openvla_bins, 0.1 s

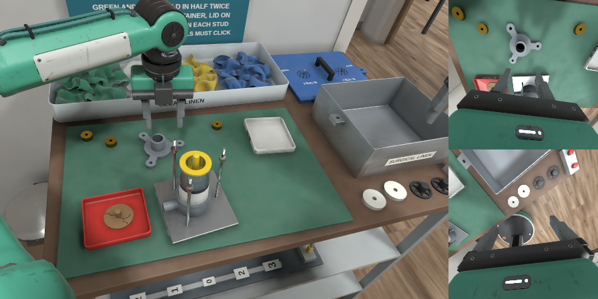R 429 -50 579, -12 69 72, 98 17 -1, 110. L -125 -59 673, -10 69 71, 98 -5 19, 53. Base. Camera 591, 12 -69 -72

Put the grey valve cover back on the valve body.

128 128 128 128 128 128 255 122 130 141 127 140 142 122 128 128 128
